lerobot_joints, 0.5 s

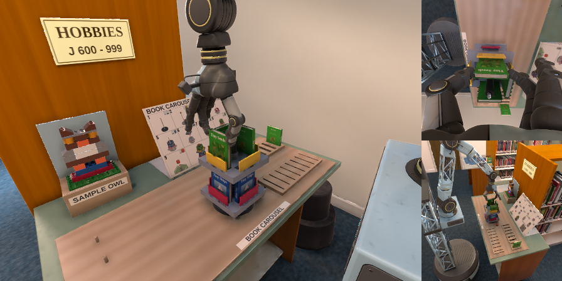R joints -21 10 -13 129 1 41 16, 517 62 276, 0 -3 -100, 99 -14 1, 70, tips 0 -49 175, 30 98 176, 0 44 177, -30 98 176. Torso joints 549. Camera 182 450 499, 62 -66 -43, -74 -67 -5
{"j1.pos": -20.7, "j2.pos": 10.1, "j3.pos": -13.0, "j4.pos": 129.3, "j5.pos": 0.8, "j6.pos": 40.9, "j7.pos": 15.6, "grip.pos": 46, "thumb_x.pos": 0.0, "thumb_y.pos": -48.6, "thumb_z.pos": 175.5, "index_x.pos": 30.3, "index_y.pos": 97.8, "index_z.pos": 175.6, "middle_x.pos": 0.0, "middle_y.pos": 44.3, "middle_z.pos": 177.5, "ring_x.pos": -30.3, "ring_y.pos": 98.0, "ring_z.pos": 175.6, "t1.pos": 549.5}

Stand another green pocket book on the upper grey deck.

{"j1.pos": -20.6, "j2.pos": 10.8, "j3.pos": -12.9, "j4.pos": 129.4, "j5.pos": 1.0, "j6.pos": 40.4, "j7.pos": 15.4, "grip.pos": 36, "thumb_x.pos": 0.0, "thumb_y.pos": -27.0, "thumb_z.pos": 171.8, "index_x.pos": 30.3, "index_y.pos": 97.7, "index_z.pos": 175.7, "middle_x.pos": 0.0, "middle_y.pos": 13.6, "middle_z.pos": 170.8, "ring_x.pos": -30.3, "ring_y.pos": 97.9, "ring_z.pos": 175.7, "t1.pos": 549.4}
